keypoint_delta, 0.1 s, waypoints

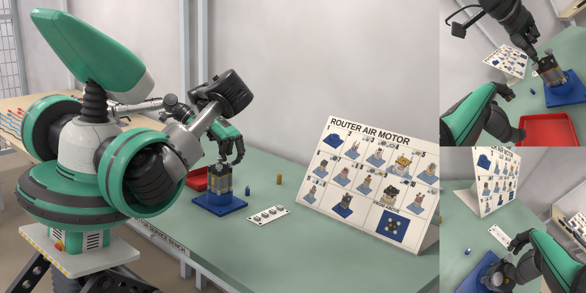R 35 565 1435, 1 100 -1, 78 -1 -62, 27, tips 14 26 124, 24 68 125, 6 68 125, -10 42 57, -22 41 52. L -22 601 1601, 32 94 -13, -86 34 38, 68, tips 15 -5 125, 24 -88 125, 6 -88 125, -10 -40 66, -22 -39 60. Base. Camera 722, 0 34 94, 100 -1 0

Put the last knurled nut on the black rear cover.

R500479500497499502504499496t500499500i500501501m500501501r500497506l501499506 L500499499496502503505500501t500501500i500500500m500501500r500500500l500500500 B500500500
